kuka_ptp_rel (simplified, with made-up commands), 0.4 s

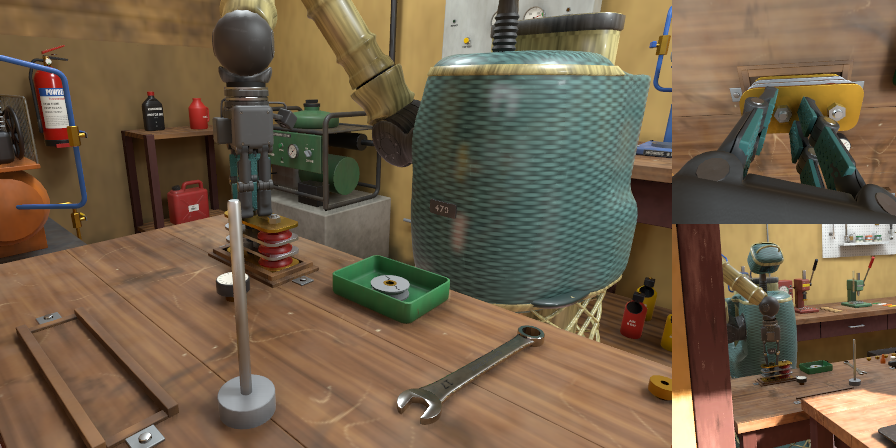R joints 156 23 33 125 -41 -53 67, 555 -99 897, 1 0 -100, 24 97 0, 26. Torso joints 416. Camera 880 506 1075, -60 -74 -30, -77 63 0

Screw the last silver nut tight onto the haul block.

PTP_REL {A1 -6.50, A2 7.34, A3 8.60, A4 -0.15, A5 -8.47, A6 -7.52, A7 -36.04}
